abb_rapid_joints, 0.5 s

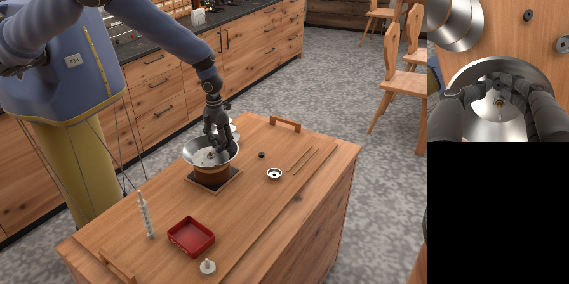R joints 117 2 -134 104 -43 17 -157, 707 79 134, 1 0 -100, 96 -26 1, 14, tips 0 -21 176, 15 15 178, -15 15 178. Torso joints 715. Base. Camera 1296 -820 863, -47 69 -55, 85 52 -8
MoveAbsJ [117.5,2.1,-134.3,103.7,-42.9,16.8,-156.7], vmax, fine, tool0;
g_MoveTo 13.8;
Set_thumb [0.0,-21.4,176.3];
Set_index [15.2,14.7,177.9];
Set_middle [-15.2,15.0,177.6];
Set_torso [714.6];
Set_base [0.0,0.0,0.0];

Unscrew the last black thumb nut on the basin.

MoveAbsJ [114.3,5.3,-128.9,103.1,-49.6,15.3,-119.0], vmax, fine, tool0;
g_MoveTo 22.5;
Set_thumb [0.0,-25.0,176.5];
Set_index [15.2,18.4,178.0];
Set_middle [-15.2,19.6,177.9];
Set_torso [715.5];
